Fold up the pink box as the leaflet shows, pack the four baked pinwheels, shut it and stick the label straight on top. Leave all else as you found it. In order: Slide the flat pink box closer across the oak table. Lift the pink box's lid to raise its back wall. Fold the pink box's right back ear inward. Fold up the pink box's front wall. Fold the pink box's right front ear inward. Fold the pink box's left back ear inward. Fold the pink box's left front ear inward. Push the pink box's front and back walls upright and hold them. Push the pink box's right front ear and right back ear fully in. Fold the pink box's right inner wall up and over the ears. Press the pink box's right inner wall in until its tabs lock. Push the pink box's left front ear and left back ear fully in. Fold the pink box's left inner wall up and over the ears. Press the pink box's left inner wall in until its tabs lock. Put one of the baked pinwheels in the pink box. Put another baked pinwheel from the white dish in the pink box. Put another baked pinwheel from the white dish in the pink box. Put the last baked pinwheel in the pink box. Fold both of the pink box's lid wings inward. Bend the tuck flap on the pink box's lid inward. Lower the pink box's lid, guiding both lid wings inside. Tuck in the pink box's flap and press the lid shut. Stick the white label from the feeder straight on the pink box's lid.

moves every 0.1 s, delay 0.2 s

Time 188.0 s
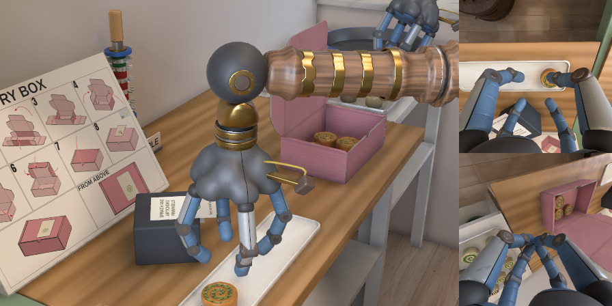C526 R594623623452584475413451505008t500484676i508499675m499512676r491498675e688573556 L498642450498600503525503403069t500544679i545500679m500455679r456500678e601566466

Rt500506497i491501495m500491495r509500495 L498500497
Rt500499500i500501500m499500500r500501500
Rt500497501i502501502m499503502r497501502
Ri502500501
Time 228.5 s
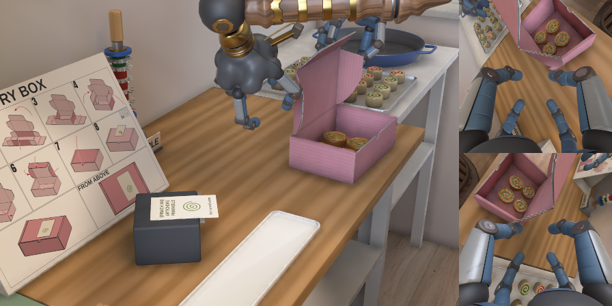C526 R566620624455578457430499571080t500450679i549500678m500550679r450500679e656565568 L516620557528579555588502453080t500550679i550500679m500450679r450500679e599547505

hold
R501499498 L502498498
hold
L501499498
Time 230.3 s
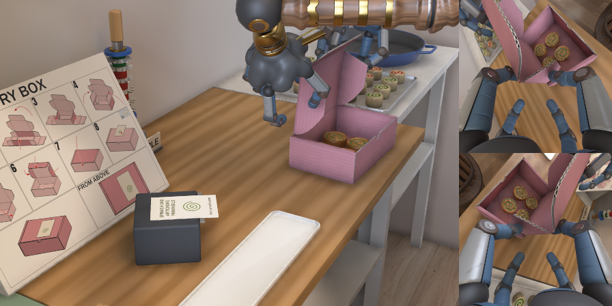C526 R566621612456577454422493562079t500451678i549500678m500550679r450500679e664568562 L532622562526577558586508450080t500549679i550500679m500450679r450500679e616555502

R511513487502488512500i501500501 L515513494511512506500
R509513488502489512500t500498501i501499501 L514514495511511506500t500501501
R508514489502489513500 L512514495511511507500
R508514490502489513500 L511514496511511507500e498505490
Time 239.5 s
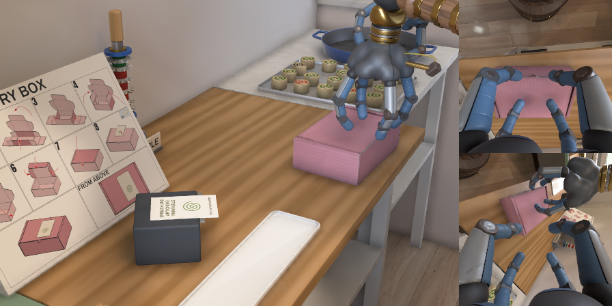C526 R587612616448561440416453526081t500450679i550500679m500550679r450500679e671570565 L574636566495600503518504402080t500550679i549500678m500450679r450500679e636569477

hold
hold
R495499495502498497500t500504500i495500500m500497500r504500500 L491496489501498502500t500495500i497500501m500504500r505500500
R489500490504497494500t500510500i490500500m500491500r509500500 L482493478501496504500t500490500i491500501m500509500r510500500
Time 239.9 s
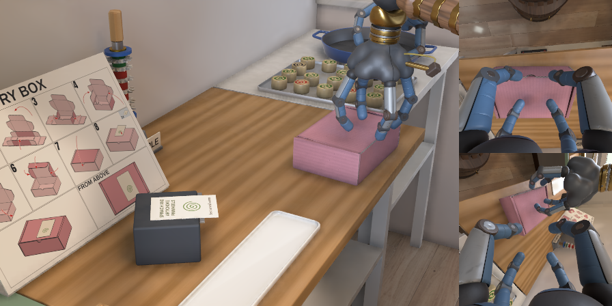C526 R587613616448561440416453526081t500450679i550500679m500550679r450500679e671570565 L574637566495600503518504402080t500550679i549500678m500450679r450500679e636569477

R483501485507496492500t500512500i487500500m500488500r512500500 L473491469502494506500t500487500i488500500m500512500r513500500
R480502483508495491500t500512500i487500500m500488500r512500500 L468489465502493507500t500487500i487500500m500512500r513500500
R480502482508494490500t500512500i487500500m500488500r512500500 L466489462502493508500t500487500i487500500m500512500r513500500
R480503483508494489500t500513500i487500500m500488500r512500500 L466490463502493508500t500489500i487500500m500512500r512500500
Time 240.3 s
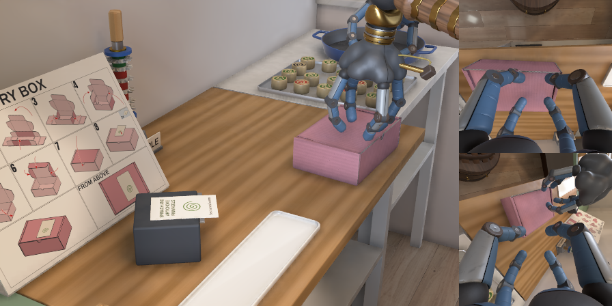C526 R579614611461573444409463515054t500465679i536500679m500538679r463500679e667569565 L561632552485599505526508404052t500534679i537500679m500463679r465500680e633571466

R481503484508494489500t500513500i486500500m500488500r512500500e478493498 L466491463502492509500t500494499i493500499m500511499r507500499
R480502483508494490500t500513500i486500499m500487500r513500500 L467492463503492509500t500497499i494500499m500506499r505500499
R481503483508495490500t500506500i493500499m500487500r513500500 L467493463503492510500t500497499i496500498m500502499r504500498
R482503484508495489500t500506499i493500499m500494499r506500499 L467493462502491510500t500495498i493500497m500505497r508500497
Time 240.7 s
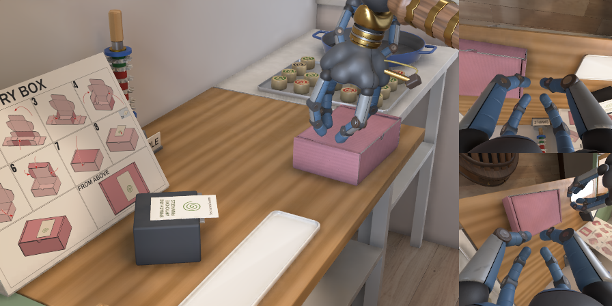C526 R572616605476583449403475504026t500479679i522500680m500525679r476500679e659567564 L547629538474596506535515407032t500526679i527500679m500474679r474500679e629573452

R482502484508494489500m500493499r506500499 L467493462503490511500t500500499i499500500m500501500r501500500e491500469
R482502485508494490500t500505498i494500497m500495497r506500497 L466495463503490511500t500498499i496500498m500505498r504500498e490499467
R483503485508494490500t500501500i498500500m500498500r502500500 L466496463503490512500t500496498i493500497m500508497r507500497e492498470
R484503485508495490500t500502499i496500498m500497498r503500498 L466496463503489513500t500495498i492500496m500509496r508500496e495497473
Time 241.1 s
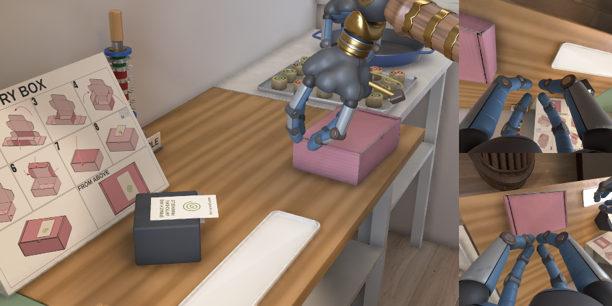C526 R564618598495590458401491494011t500485678i515500678m500516678r485500678e650563564 L531626522458591505545525414027t500523677i523500677m500477677r478500677e625573437

R485502486508495490500t500505497i491500496m500492496r508500496 L467497463503489513500t500504502i505500503m500496503r495500503e496497475
R486502487508494490500t500499500i500501500m501500500r501500500 L468497463503489513500e497497479
R487502488508494490500t500501500i499500500m500499500r501500500 L467496463503488513500i507500504e499497483
R488501490508495490500t500501500 L468496464504489512500t500501501
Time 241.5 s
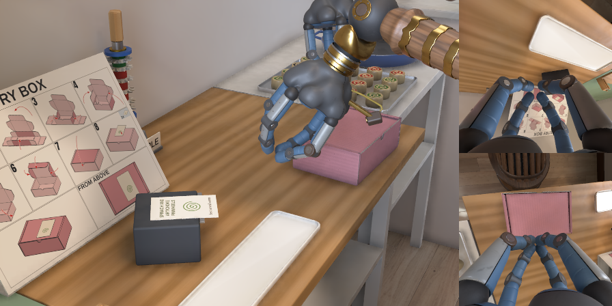C526 R557620592515594470402511484007t500486678i512500677m500513677r488500677e640558563 L513624503440580499554540425028t500524678i523500678m500477678r477500678e623572425

R490501492507496492500t500503499i496500498m500497498r503500498 L473495470503491510500
R493501493505496494500t500498501i502500501m500501501r498500501 L479495477502493508500
R497500496503498497500t500498501 L490496488501496505500
hold
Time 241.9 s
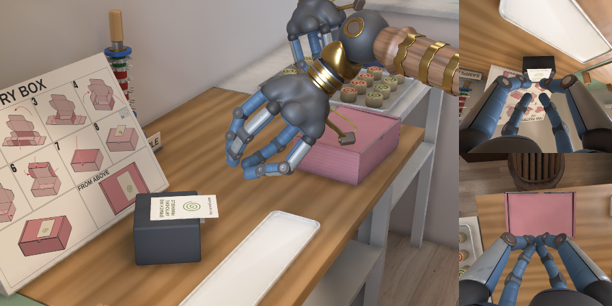C526 R553621589527594480405523480007t500487678i512500678m500513677r488500677e631552563 L502623492431572495556549434029t500525679i525500679m500476679r476500679e623571420

R502499501500500500500r499500501 L502498501
Rm500500501
hold
R501499500
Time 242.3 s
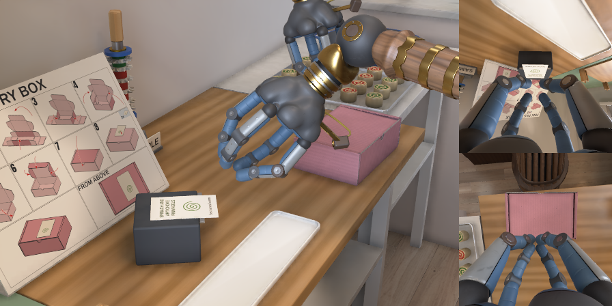C526 R553621589528594481405524480010t500485679i514500678m500515679r485500679e630552563 L501622491430571494556550435029t500525679i525500679m500476679r476500679e623571420

hold
R502499500 L502499501
R503499501
hold
L502499501
hold
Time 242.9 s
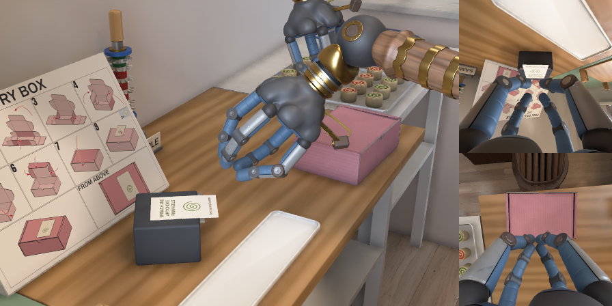C526 R553621589528594481405524480010t500485679i514500678m500515679r485500679e630552563 L501622491430571494556550435029t500525679i525500679m500476679r476500679e623571420

R501499500
L501505500499500503500
L502516500499500508500
L503529500499500512500e499499493
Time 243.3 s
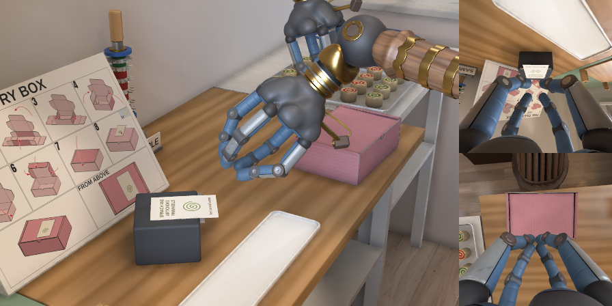C526 R553621589528594481405524480010t500485679i514500678m500515679r485500679e630552563 L501623492428570494556551434029t500525679i525500679m500476679r476500679e623571420

L503539500498500516500e499500499
L500538501498501516500
L495529501499501513500
L488518500500500508500
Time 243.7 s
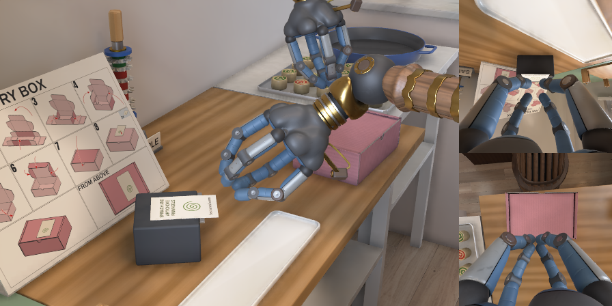C526 R553620589528594481405524480010t500485679i514500678m500515679r485500679e630552563 L501638492415553492544560433029t500525679i525500679m500476679r476500679e624571419

L482507499500500503500
L483501498
L488499498
L494498498
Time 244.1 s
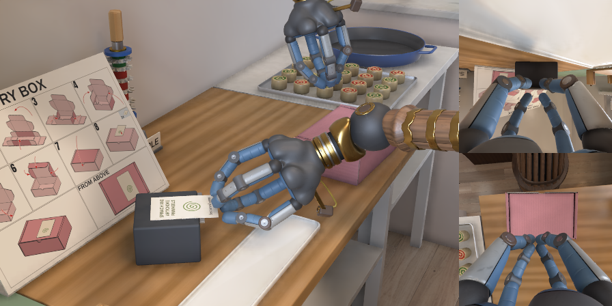C526 R553621590528594481405524480010t500485679i514500678m500515679r485500679e630552563 L494642492412546492539563433029t500525679i525500679m500476679r476500679e624572427

hold
hold
hold
L501499500t500495500i495500500m500505500r505500500
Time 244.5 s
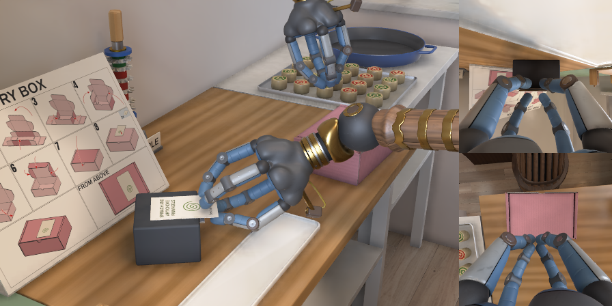C526 R553621589528594481405524480010t500485679i514500678m500515679r485500679e630552563 L492642491412547492539563433029t500525679i525500679m500476679r476500679e624573428

hold
Lt500495500i494500500m500505500r506500500
Lt500495500i494500500m500506500r506500500
Lt500495500i494500500m500505500r506500500
Lt500495500i494500500m500506500r506500500
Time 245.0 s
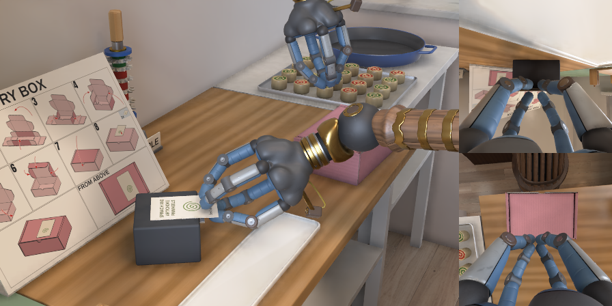C526 R553621589528594481405524480010t500485679i514500678m500515679r485500679e630552563 L492642491412547492539563433017t500518679i519500679m500481679r482500679e624573428

Lt500495499i494500499m500506499r504500499
Lt500500499i493500499m500501499r501501499
Lt500498498i496500497m500505497r506501497
Lt500494497i491500495m501510495r512501494
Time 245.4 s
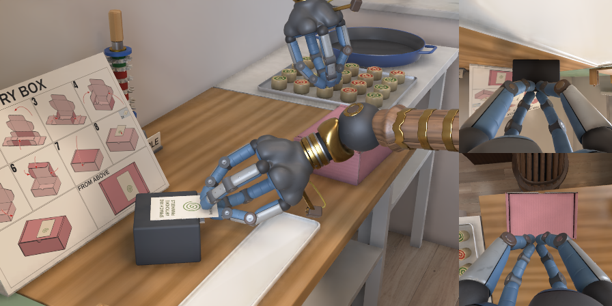C526 R553621589528594481405524480010t500485679i514500678m500515679r485500679e630552563 L492642491412547492539563433009t500514679i513500680m499485680r485499680e624573428

Lt500490496i486500491m501515492r517501491
Lt500490495i484500491m501516491r518501490
L501498500i485500491
L499493500
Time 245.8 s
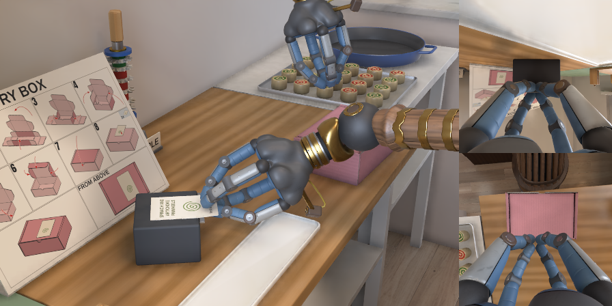C526 R553620589528594481405524480010t500485679i514500678m500515679r485500679e630552563 L492642491412546492539563433005t500511678i512499679m499487679r487498679e624573428

L497486500
L495480499
L495477499
L494477499t500494497i488501493m500512493r513500493e497499499
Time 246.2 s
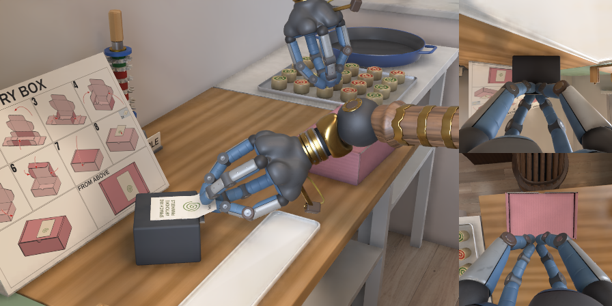C526 R553621589528594481405524480010t500485679i514500678m500515679r485500679e630552563 L490638491412547492539563433003t500510677i511499678m500488678r489499678e624572427

L494476500t500495498i490501494m500511494r511500494
L493474499t500496498i491501495m500509495r510500495
L500476506500503501500r510500494
L514480518500508501500
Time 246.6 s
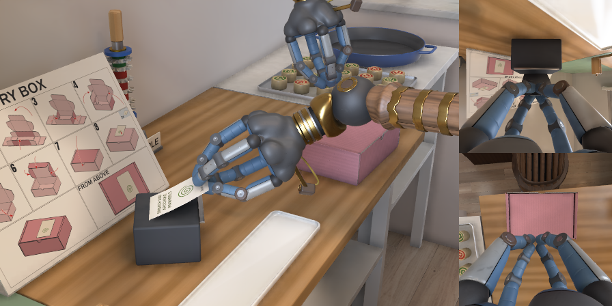C526 R553621589528594481405524480010t500485679i514500678m500515679r485500679e630552563 L487628491412547492539563433003t500510677i511499678m500488678r489499679e624572426

L527484529500512501500
L534486534500514500500i490501494m500510494e494494475
L536487537500516500500t500494496i489501493m500512493r512499492e492494476
L536489538500517500500i487501492m500513492r514499492e493494480
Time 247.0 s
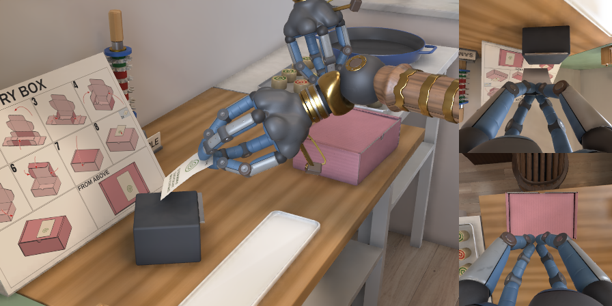C526 R553621589528594481405524480010t500485679i514500678m500515679r485500679e630552563 L494620500412547504530563428003t500511677i511499678m500488678r489499679e622570416

L536491539500516500500t500493496m500514492e493495485
L537492540500516501500r514501492e493496490
L537494539500514500500e494497496
L537496538500512500500e496499502
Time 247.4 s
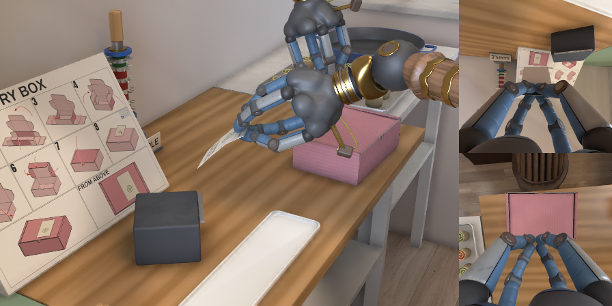C526 R553621589528594481405524480010t500485679i514500678m500515679r485500679e630552563 L510616517415547525512563423002t500511677i511499678m500489678r489499678e619568409

L538500539500511500500t500494497i489501494m500511494r512500493e498502507
L538502538500509500500t500496498i491501495m500509495r510500494e500504512
L538503538500507500500e502505517
L539505538500506500500i491500495e504506520
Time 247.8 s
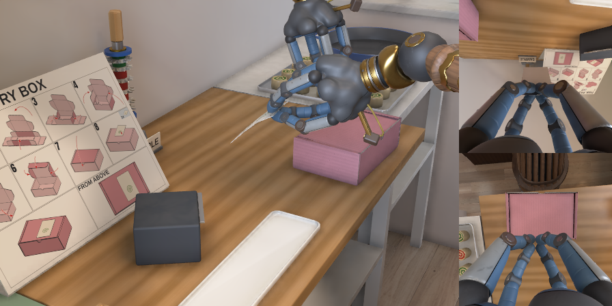C526 R553621589528594481405524480010t500485679i514500678m500515679r485500679e630552563 L526615535421547539498562422003t500511677i511500678m500489678r489500678e618568411

L539506538500505500500e506507523
L538507537500504500500e507507525
L538508537500504500500e508507527
L538508537500503500500e510506529
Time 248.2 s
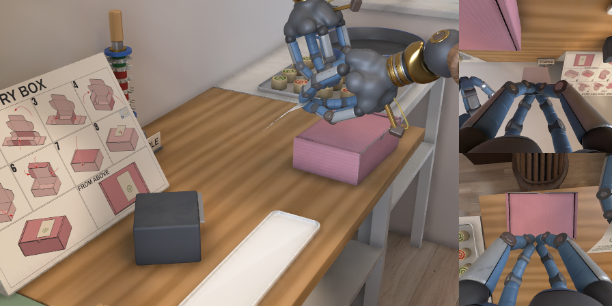C526 R553621589528594481405524480010t500485679i514500678m500515679r485500679e630552563 L543617551424546546492562422003t500511677i511500678m500489678r489500679e620571420

L539508537500503500500e511505531
L539508537
L536508533500502499500
L529507527
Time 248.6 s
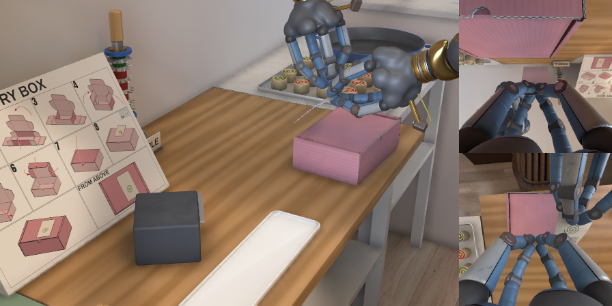C526 R553621590528594481405524480010t500485679i514500678m500515679r485500679e630552563 L559621568426546549488562423003t500511677i511500678m500489678r489500679e625573433

L519504518500501500500
L509501507
hold
hold
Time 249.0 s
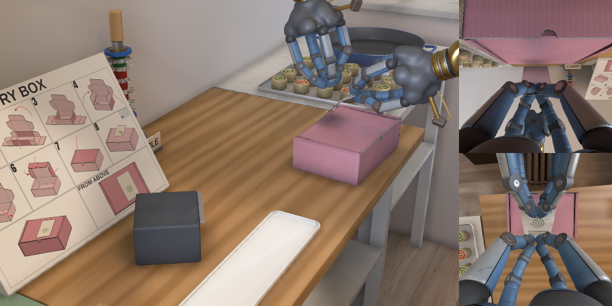C526 R554621590528594480405524480010t500485679i514500678m500515679r485500679e630552563 L570624579427546550487562423003t500511677i511500678m500489678r489500679e629574441

L500499499
hold
hold
L500499499
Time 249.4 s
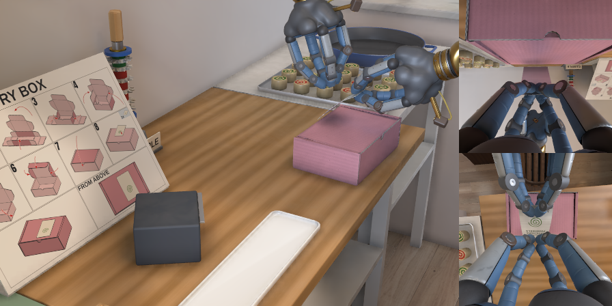C526 R553621590528594481405524480010t500485679i514500678m500515679r485500679e630552563 L570624578427547550487562423003t500511677i511500678m500489678r489500679e629574441

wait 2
L501500499
hold
L501500499
R503502498 L503502498
R506505496 L506506496
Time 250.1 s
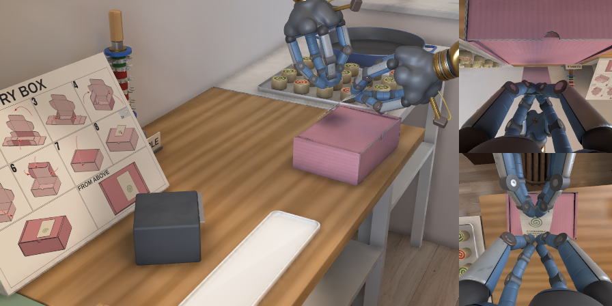C526 R553621590528594481405524480010t500485679i514500678m500515679r485500679e630552563 L570624578427547550487562423003t500511677i511500678m500489678r489500679e629574440

R508507495 L508509495
R509509494 L509511494
R510509494 L509512494
R509509494 L509513494
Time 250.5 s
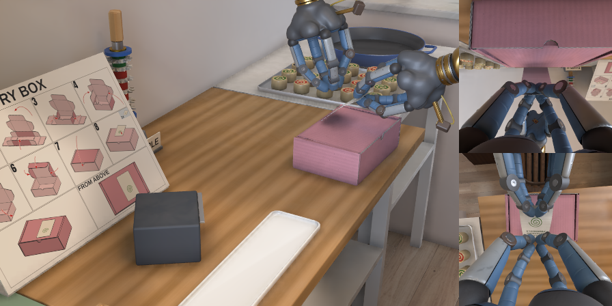C526 R556624588528594481405524480010t500485679i514500678m500515679r485500679e633554562 L573628576427546550487562423003t500511677i511500678m500489678r489500679e628574439

R509510494 L508514495
R509510494 L506514496
R508511494 L504510498t500495497i491501495r510499494
R507513495 L502507499
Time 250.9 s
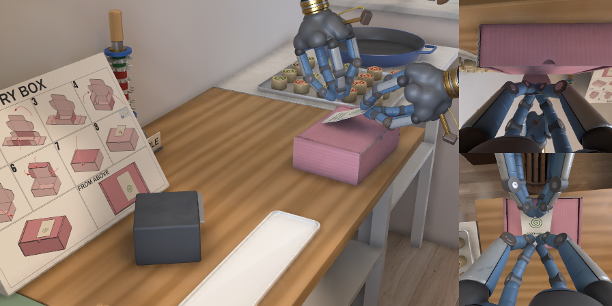C526 R560628585528594481405524480010t500485679i514500678m500515679r485500679e637557560 L576634574427546550487562423003t500511677i511500678m500489678r489500679e628574439

R505514497 L501505499r510500494
R504514498 L501503499i491500495
R503513498 L501502500
R502511498
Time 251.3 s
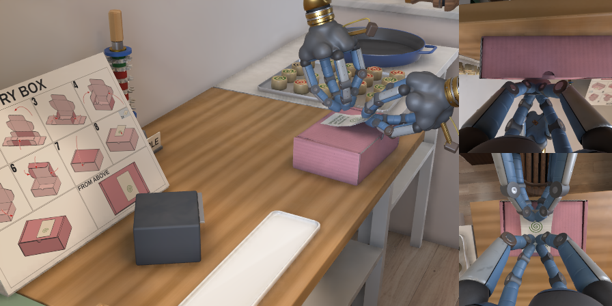C526 R562635584528594480405524480010t500485679i514500678m500515679r485500679e639558560 L576637574427546550487562423003t500511677i511500678m500489678r489500678e629574439

R502509498
R502507499
R502506499m500501500
R502507499r498501501
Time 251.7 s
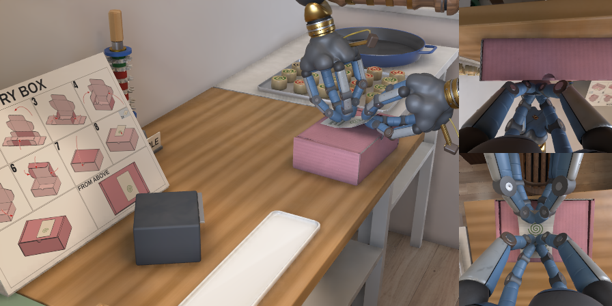C526 R562639584528594481405524480008t500485679i514500678m501513678r487499678e639558560 L576637574427546550487562423003t500511677i511500678m500489678r489499678e629574439

R503507499m499504501
Rm498505502r496503502
Rm497505503r495503503
Rm496506504r494504504
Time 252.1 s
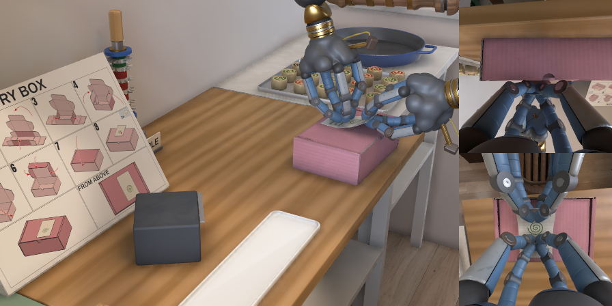C526 R562639584528594481405524480007t500485679i515499679m502512676r489498677e639558560 L576637574427546550487562423003t500511677i511500678m500489678r489499678e629574440

Rr493504504 Lm500497500r497500500
Rm496507504
Rm495508505r492505505 Lm500497500r497500500
Rr491505505 Lm501497500r497501500
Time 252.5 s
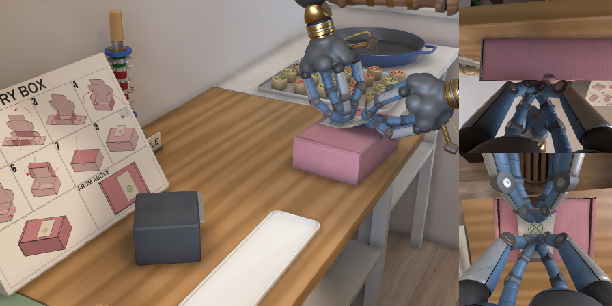C526 R562639584528594481405524480007t500485679i515499679m502512677r488498677e639558560 L576637574427546550487562423004t500510677i511499678m499487678r487499679e629574440

Rm495509505r491506505 Lm502497500r497501500
Rm495510505r490506505 Lr497502500
Rm494510505 Lm502497500r497501500
Rm494511505r489506505 Lm502497500r497500500
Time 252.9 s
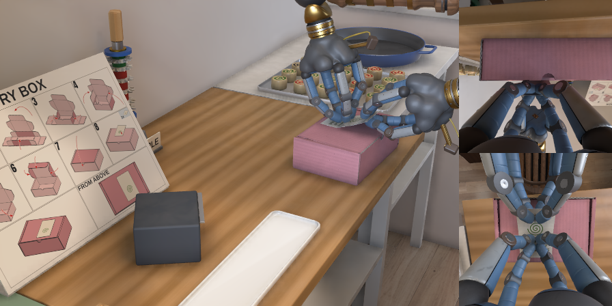C526 R562639584528594481405524480007t500485679i515499679m501512677r488498677e639558560 L576637574427546550487562423007t500509677i510498678m500483678r484500679e629574440

Rm494511506r489507506 Lm501497500r497499500
Rm494512506r488507506 Lm499497500r497499500
Lm498497500r497500500
Rm494513506r487507506 Lm499497500r497500500
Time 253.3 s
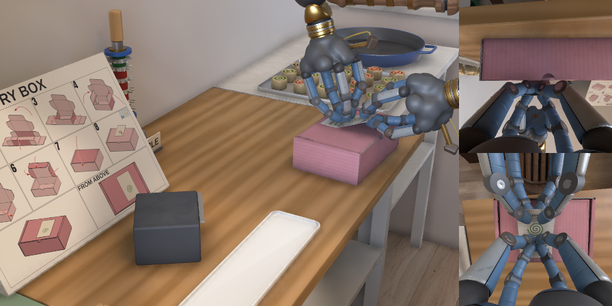C526 R562639584528594481405524480007t500485679i515500679m501512678r488499678e639558560 L576637574427546550487562423010t500509676i510498678m502480678r480500678e629574440

Rm493513506 Lm499497500r497500500
Rm493514506r486508506 Lm500494500r494500500
L502500498m500494500r494500500
Rm493515506r485508506 L504499497m500494499r494500499
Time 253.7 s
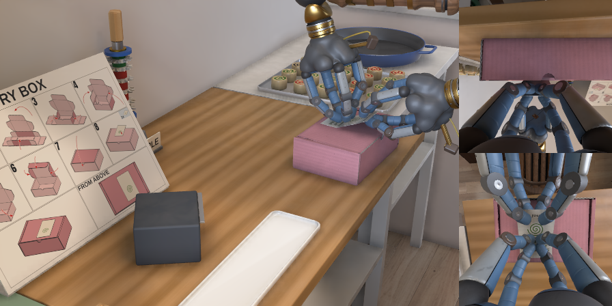C526 R562639584528594481405524480008t500485679i515500679m501512678r487499678e639558560 L576637574427546550487562423014t500509676i510497677m500476678r476500678e629574440

Rm493515507 L506498496m500494499r494500499
L508498495m500493500r494500500
Rm493516507r484509507 L510498494m500492501r492500501
Rm492517507 L512497493m500491502r491500501
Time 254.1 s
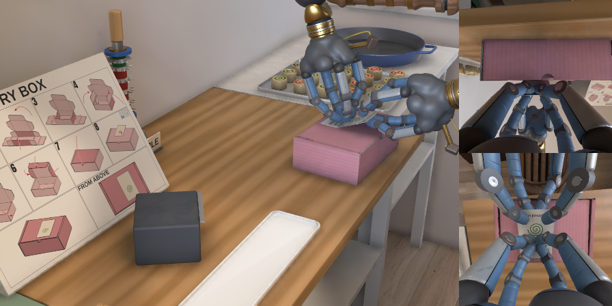C526 R562639584528594480405524480008t500485679i515500679m501512678r487499678e639558560 L577637573427547550487562423020t500509676i511497679m500469677r469500677e629574439

Rm492518508r483509508 L516496491m500492501r491500501
Rr482509508 L521496488
Rm492518508 L522498484i492503495e491499488
R501508500r482508507 L524498483
